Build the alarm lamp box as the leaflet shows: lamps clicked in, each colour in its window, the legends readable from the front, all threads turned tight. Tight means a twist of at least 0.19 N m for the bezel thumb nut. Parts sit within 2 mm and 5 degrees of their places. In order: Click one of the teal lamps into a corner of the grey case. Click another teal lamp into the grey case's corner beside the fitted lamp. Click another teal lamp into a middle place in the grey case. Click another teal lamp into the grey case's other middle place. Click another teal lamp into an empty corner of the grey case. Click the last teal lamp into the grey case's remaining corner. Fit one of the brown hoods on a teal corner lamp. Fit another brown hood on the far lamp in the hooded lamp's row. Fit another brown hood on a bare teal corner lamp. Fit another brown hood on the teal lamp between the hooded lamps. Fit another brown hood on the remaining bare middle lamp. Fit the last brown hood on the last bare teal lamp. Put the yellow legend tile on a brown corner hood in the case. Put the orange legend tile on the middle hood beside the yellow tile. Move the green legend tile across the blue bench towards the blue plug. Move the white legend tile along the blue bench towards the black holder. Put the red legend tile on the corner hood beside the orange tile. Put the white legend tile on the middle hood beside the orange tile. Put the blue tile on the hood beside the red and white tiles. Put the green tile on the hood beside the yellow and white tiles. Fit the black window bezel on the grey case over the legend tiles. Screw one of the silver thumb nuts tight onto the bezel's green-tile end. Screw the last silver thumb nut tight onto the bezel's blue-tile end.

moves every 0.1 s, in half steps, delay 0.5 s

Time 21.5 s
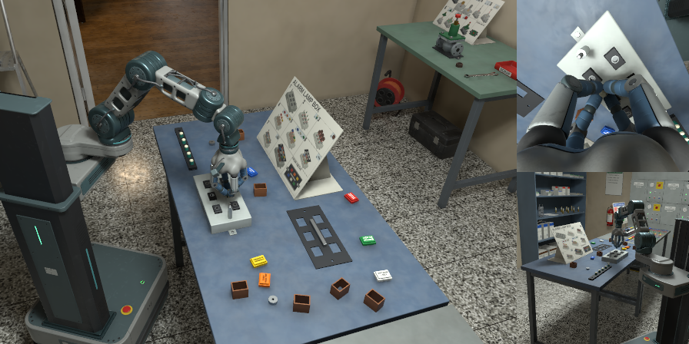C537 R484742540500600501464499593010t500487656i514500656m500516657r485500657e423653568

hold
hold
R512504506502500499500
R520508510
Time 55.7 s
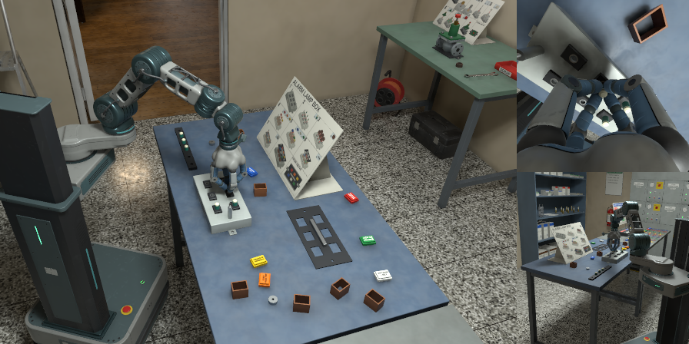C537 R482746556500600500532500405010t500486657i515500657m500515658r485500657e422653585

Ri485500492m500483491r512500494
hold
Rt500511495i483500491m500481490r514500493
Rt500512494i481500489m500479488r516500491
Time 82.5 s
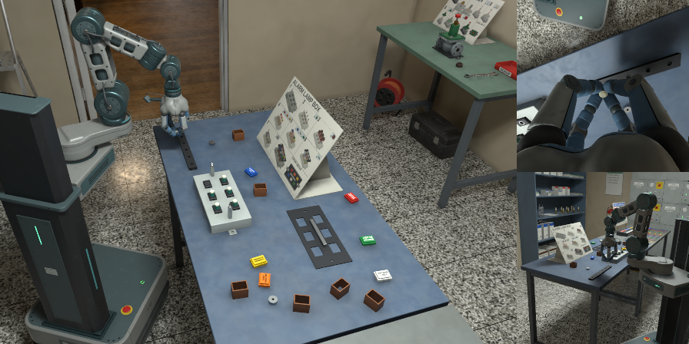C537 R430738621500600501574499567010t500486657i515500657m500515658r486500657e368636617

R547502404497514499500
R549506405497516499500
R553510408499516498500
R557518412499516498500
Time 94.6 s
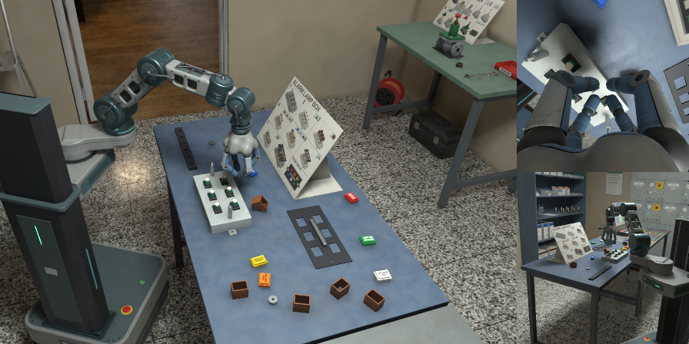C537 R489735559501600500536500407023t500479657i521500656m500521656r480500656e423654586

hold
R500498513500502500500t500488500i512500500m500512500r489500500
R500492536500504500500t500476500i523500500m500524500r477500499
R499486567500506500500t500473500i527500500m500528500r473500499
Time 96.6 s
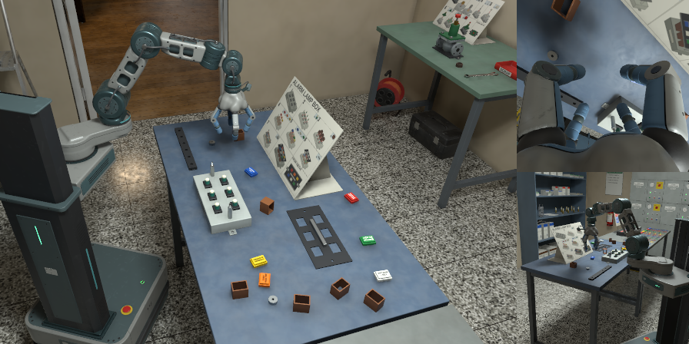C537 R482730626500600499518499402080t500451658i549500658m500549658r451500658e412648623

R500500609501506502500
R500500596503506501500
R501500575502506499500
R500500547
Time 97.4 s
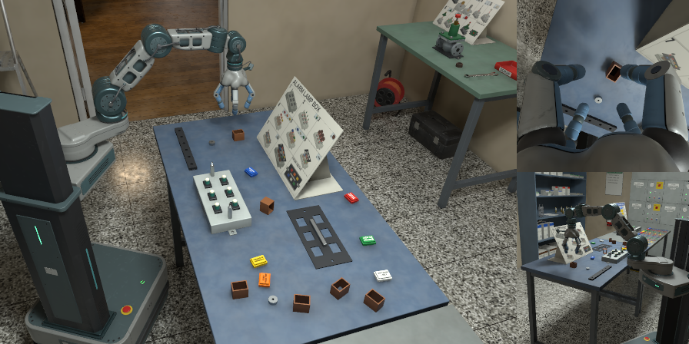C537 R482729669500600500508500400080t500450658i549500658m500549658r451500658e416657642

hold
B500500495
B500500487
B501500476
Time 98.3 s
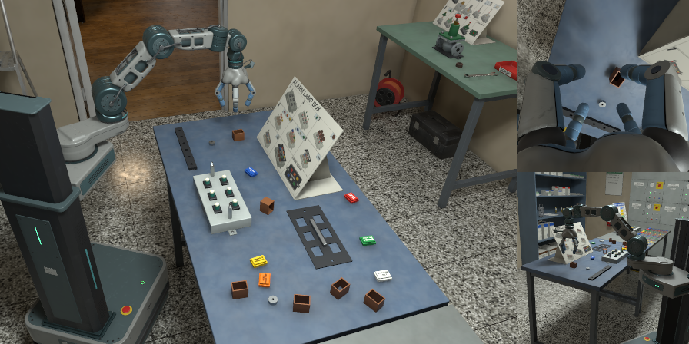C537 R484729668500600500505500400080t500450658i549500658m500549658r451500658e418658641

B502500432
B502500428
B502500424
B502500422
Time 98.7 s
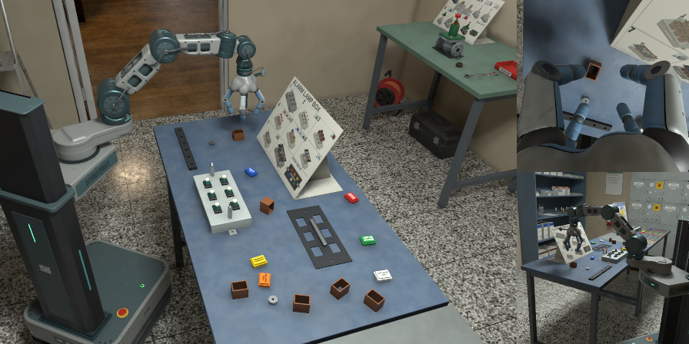C537 R495730648500600500491500400080t500450658i549500658m500549658r451500658e426658629

B502500420
B502500420
B502500421
B502500424
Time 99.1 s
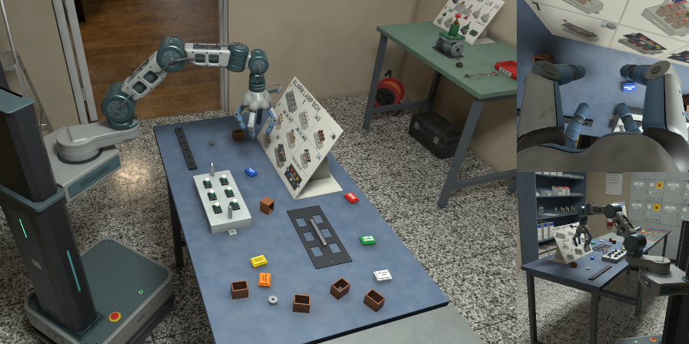C537 R506730614500600500470500405080t500450658i549500658m500549658r451500658e435658609

B502500428
B501500432
B501500437
B502500444
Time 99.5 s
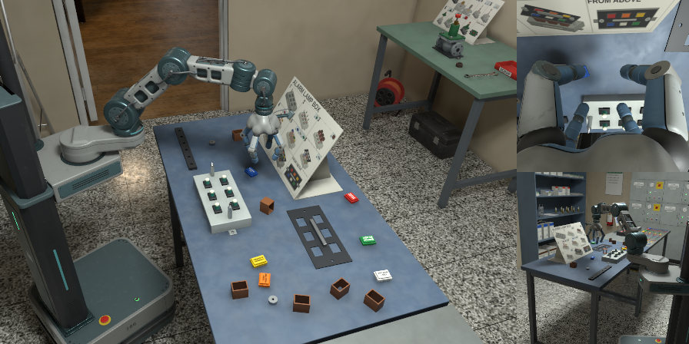C537 R510730573500600500448500415080t500450658i549500658m500549658r451500658e440658585

B502500451
B501500459
B500500468
R501498502 B500500477
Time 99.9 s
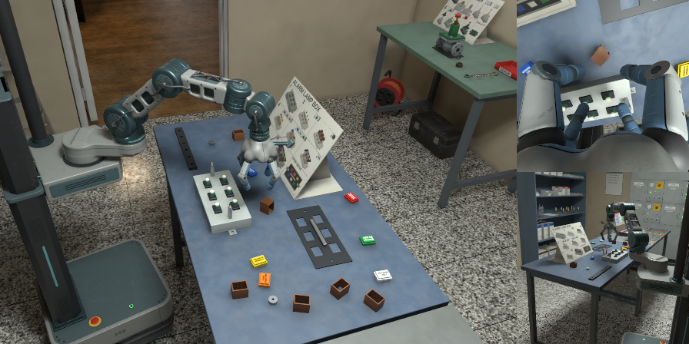C537 R504730536500600500430500428080t500450658i549500658m500549658r451500658e439658565

B501500486
R502500504
hold
hold
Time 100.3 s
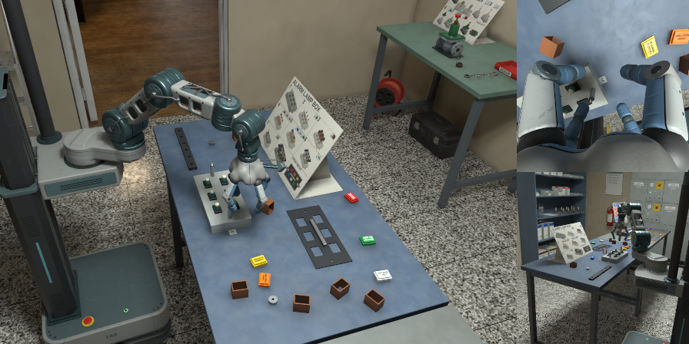C537 R496730513500600500421500439080t500450658i549500658m500549658r451500658e436658552

hold
R502500504
R512500521
R524500544
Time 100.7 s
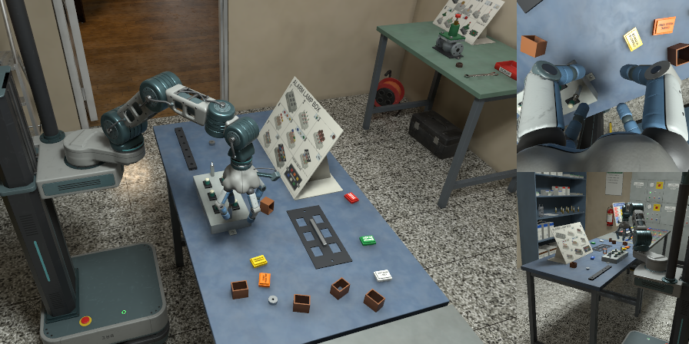C537 R494730508500600500419500442080t500450658i549500658m500549658r451500658e436658550

R538504568
R546508585
R551516591
R551526591
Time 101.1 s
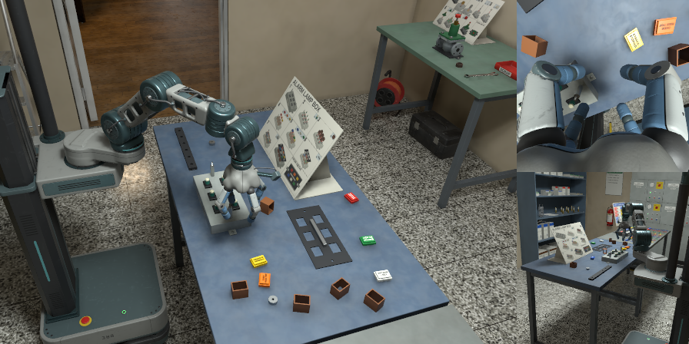C537 R495730509500600500419500442080t500451658i549500658m500549658r451500658e436657551

R547538584
R544546577
R534546561
R524538544
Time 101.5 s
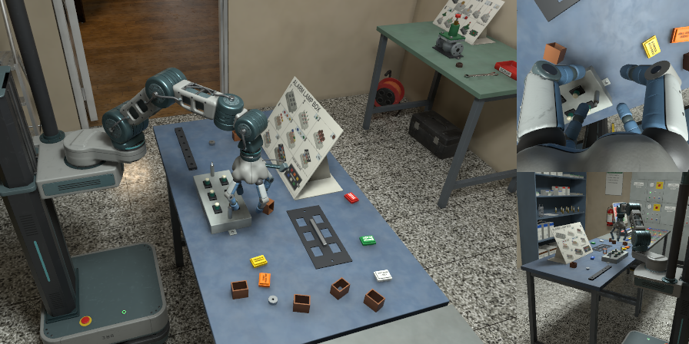C537 R503731524500600500419500442080t500450658i549500658m500549658r451500658e440658560

R514528524
R510518515
R503508507
hold
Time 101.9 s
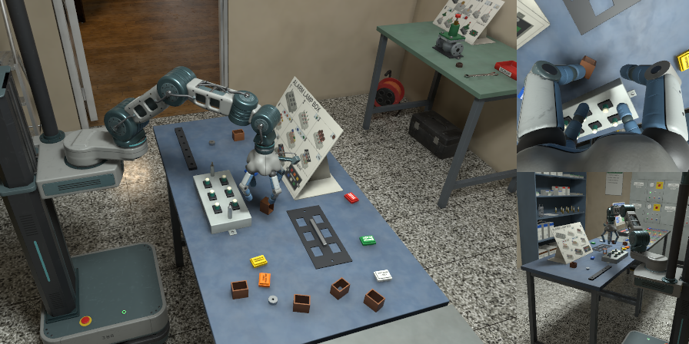C537 R512739542500600500419500442080t500450658i549500658m500549658r451500658e446663567

R500500500
hold
hold
R499500503487494491500t500505500i495500500m500495500r505500500
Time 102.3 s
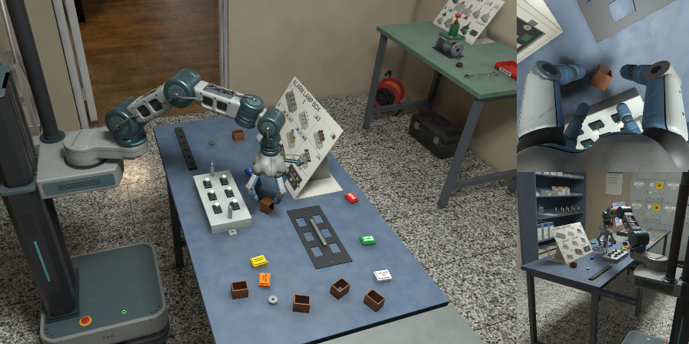C537 R515744547500600500419500442080t500450658i549500658m500549658r451500658e448664569

R495500504476490483500
R495498507480492487500t500505500i495500500m500495500r505500500
R496498502491496495500t500505500i495500500m500495500r505500500
R500500496t500505500i495500500m500495500r506500500
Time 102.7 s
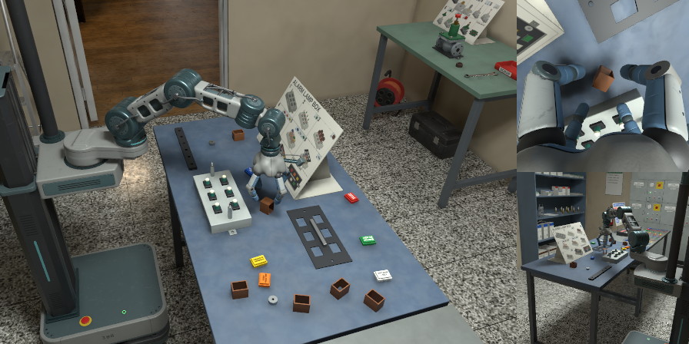C537 R515745547500600500419500442080t500451658i549500658m500549658r451500658e448664569

Rt500504499i494500499m500494499r506500499
Rt500513496i480500494m500480494r520500494
R500500500t500505499i493500498m500493498r508500498
Rt500505501i504500501m500496501r508500501
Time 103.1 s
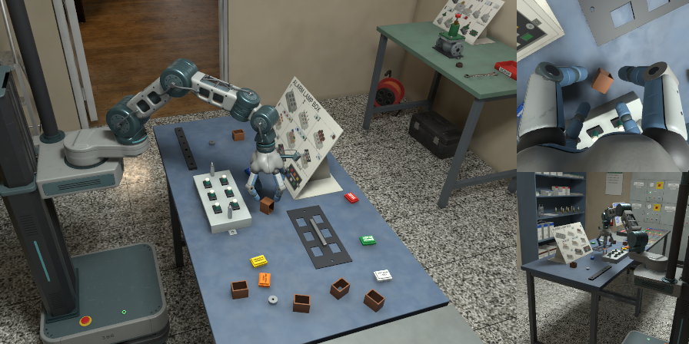C537 R515745548509599489422500438070t500456658i545500658m500545658r455500658e444658576

Rm500502503r507500501
Rr516500493
Rm500500501r516500493
Rr515500492
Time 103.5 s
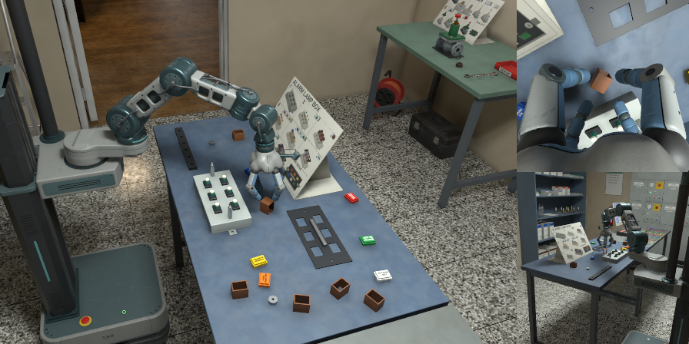C537 R515745547509599489422500437048t500465656i532500655m500532655r468500655e444658576

Rr515500491
Rr514500491
Rr514500490
Rr513500489
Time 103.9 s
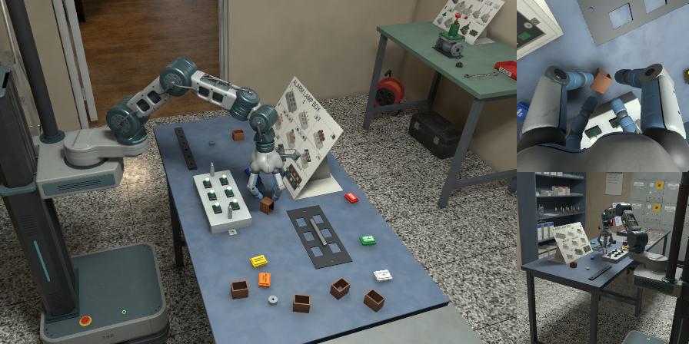C537 R515745547509599489422500437047t500467657i540500657m500532657r479500653e444658576

Rr512500489
Rr511500488
Rr511500488
Rr510500487
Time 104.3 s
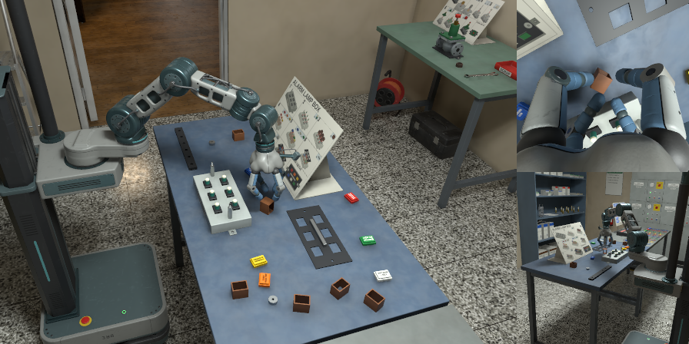C537 R515745547509599489422500437047t500467657i540500657m500533658r496500643e444658576

Rr509500487
R498500501495498494500r508500486
R497502504481492485500r507500487
R493502508473486476500r504500489
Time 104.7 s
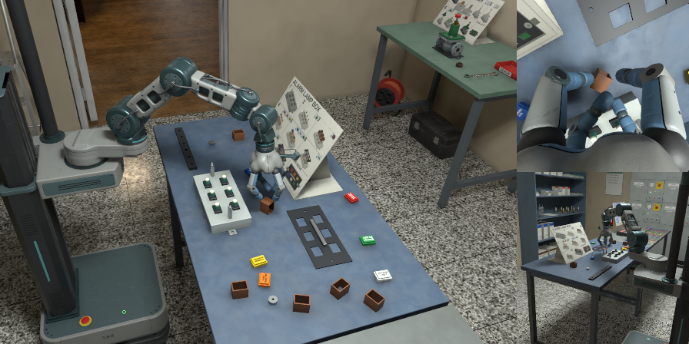C537 R515745547509599489422500437047t500467657i540500657m500533658r510500630e444658576

R491502509469486473500r502500491
R491500504476490478500r501500493
R495500503487494491500r500500493
Rr500500494
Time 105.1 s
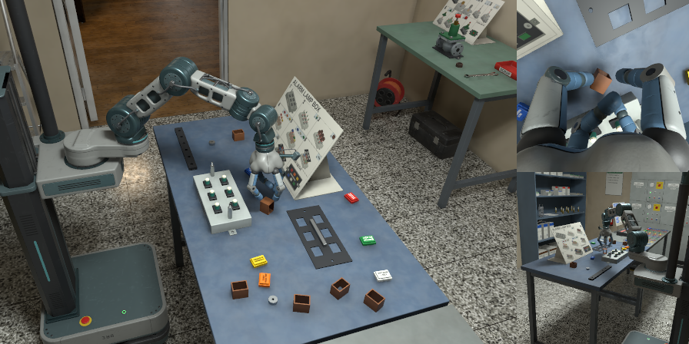C537 R515745547512598486423500437047t500467657i540500657m500533658r521500615e442656579

Rr499500495
R500500500
Ri491500501
Ri493500502
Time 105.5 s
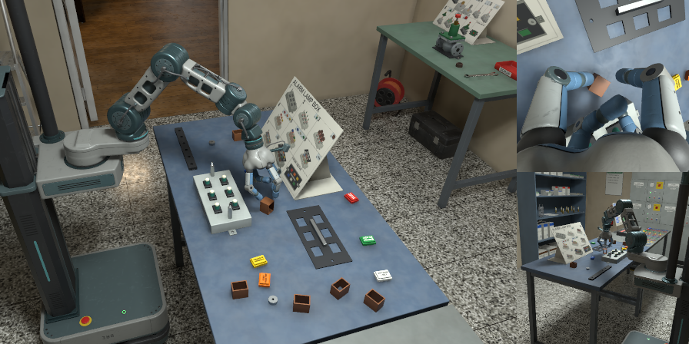C537 R514745548529591471429500430047t500467657i541500657m500533658r524500604e435650586

Ri483500495
Ri483500494
Ri484500494
Ri484500493
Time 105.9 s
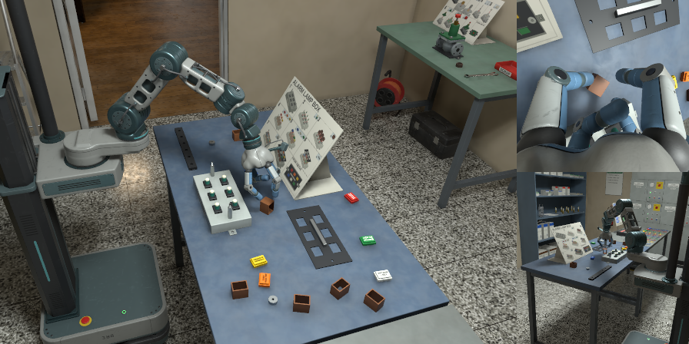C537 R514745548529591470429500430047t500467657i539500658m500533658r524500598e436650586

Ri485500492
Ri486500492
Ri488500493
Ri489500494
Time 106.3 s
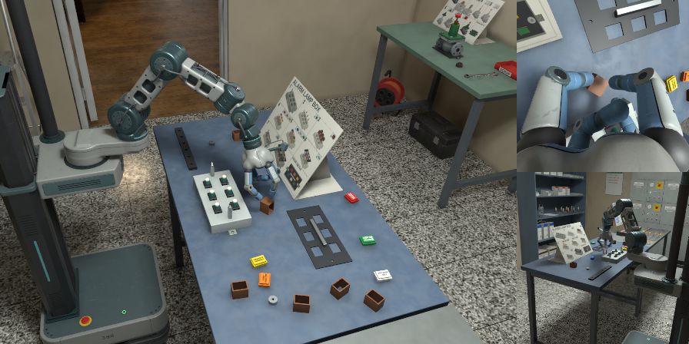C537 R514745548529591470429499430047t500467657i521500653m500533658r523500598e436650586

Ri490500494
Ri490500494
Ri490500494
Ri491500494
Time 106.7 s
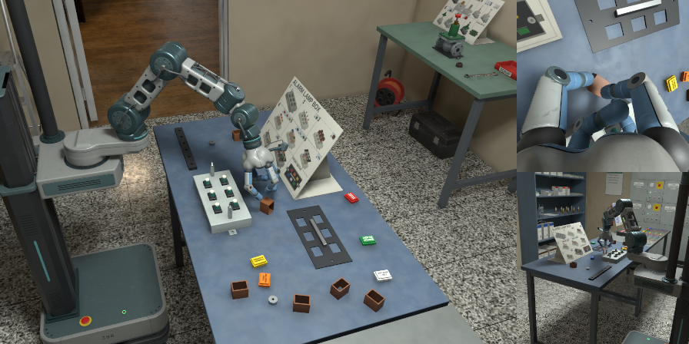C537 R514745548529591470429500430047t500467657i505500645m500533658r523500598e436650586

R498502501495498494500i496500497
R495506504484492481500i496500497
R492510506476486474500
R492514506473486471500i497500498
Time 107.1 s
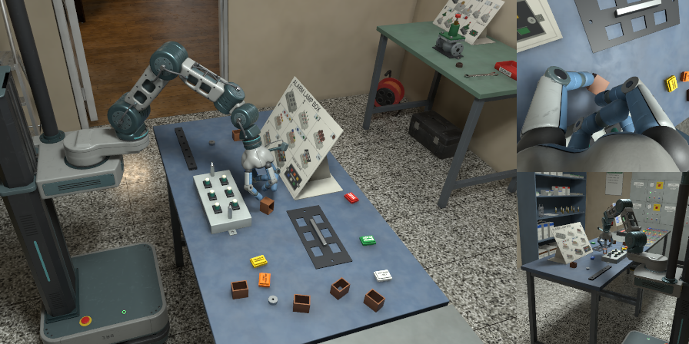C537 R514745548529591470429500430047t500467657i493500638m500533658r523500598e436650586

R493520503475486472500
R495526503478488473500
R495532504483490479500
R496538502
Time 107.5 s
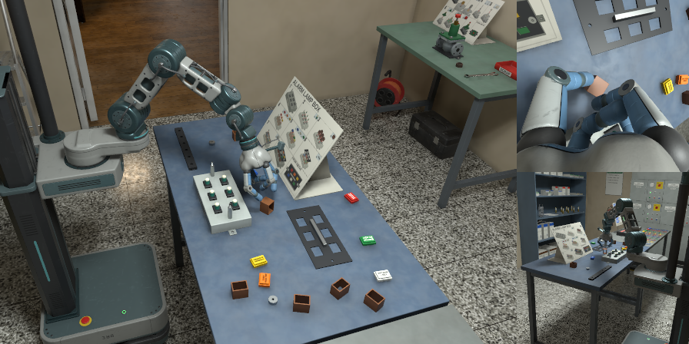C537 R513746548541584464433500426047t500467657i489500635m500533658r523500598e433648589

R500534500
R500524500
R500512500
R500506500
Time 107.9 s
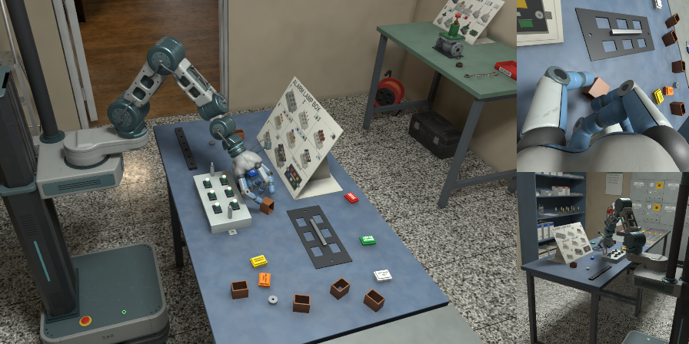C537 R513751549558568456440500420047t500467657i488500635m500533658r523500598e434649592

hold
R500500500
hold
Rt500504501m500497500
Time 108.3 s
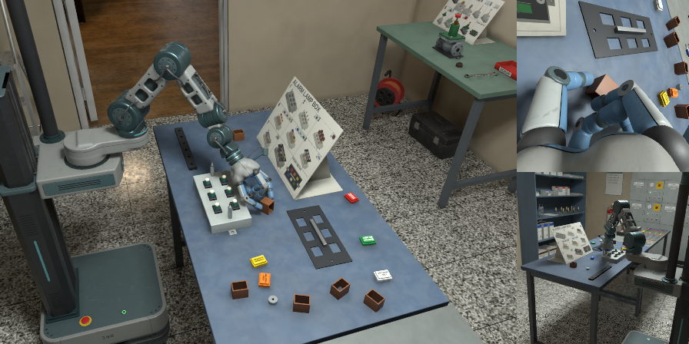C537 R513756549559567456440500420047t500467657i488500635m500533658r523500598e437653591

hold
Rt500505501m500497501
Rt500507499m500497500
Rt500507499m500497500
Rm500496500
hold
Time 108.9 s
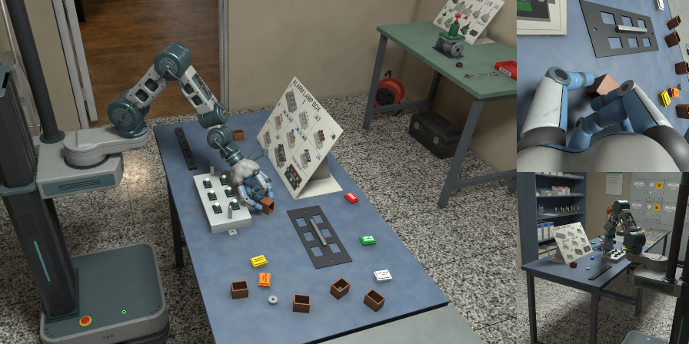C537 R513756549559567456440500420042t500470658i488500635m500531658r523500598e438653591

Rm500496500
hold
Rt500501500m500496500
Rt500502499
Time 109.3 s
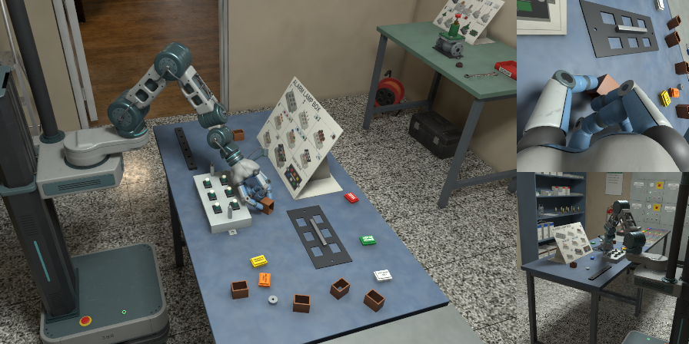C537 R513756549559567456440500420032t500477658i488500635m500528658r523500598e438653591

Rt500503499m500495499
Rt500504499m500494498
Rt500504499m500492497
R500492500
R500480500
R500474500503490505500
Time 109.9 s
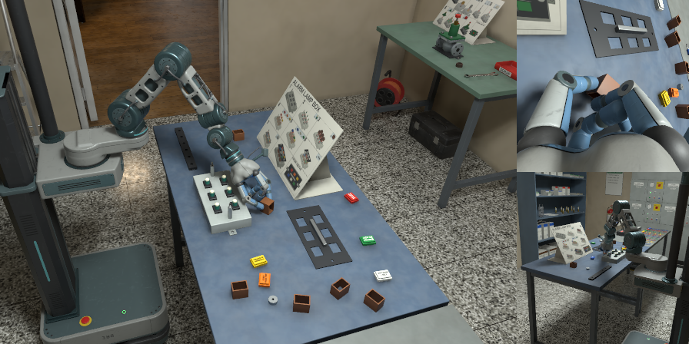C537 R513756549559567456440500420029t500477658i488500635m500525659r523500598e438653591

R500476500509472514500
R501482497513452523500
R502492495515438531500
R503498496513432536500
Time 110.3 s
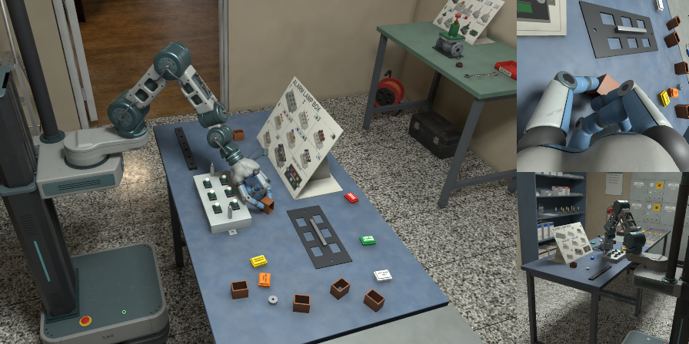C537 R513754549559567456440500420028t500478658i488500635m500525659r523500598e436652592

R504500498509430538500
R504500500506428539500
R504502500501428539500
R505504497494430538500
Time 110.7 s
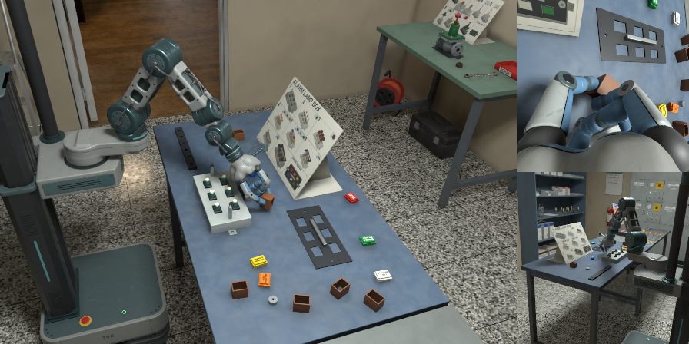C537 R513751549558579478466499406028t500478658i488500635m500525659r523500598e430646580

R504504498490430538500
R504504500484432536500
R505504502481432534500
R504504505476432529500
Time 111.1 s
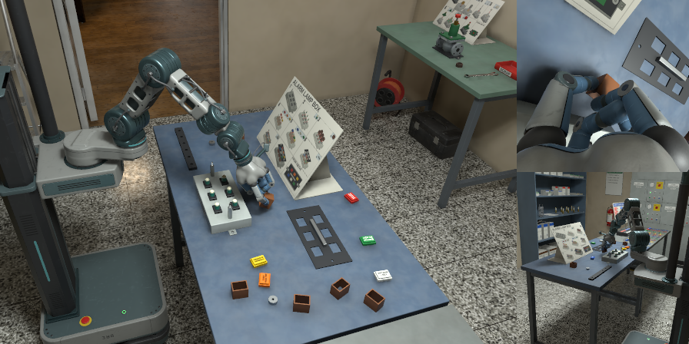C537 R513752550537593505517499401028t500478658i488500635m500525659r523500598e434650567

R503504505471432527500
R503506505467432523500
R502506508465432519500
R499504507463432516500
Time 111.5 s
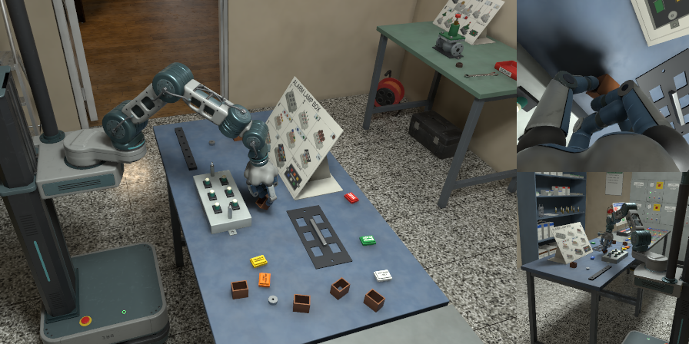C537 R513753550508600506562500422028t500478658i488500635m500525659r523500598e444660564

R498504505459432511500
R497504504456432506500
R495504504458432500500
R495504503458432496500
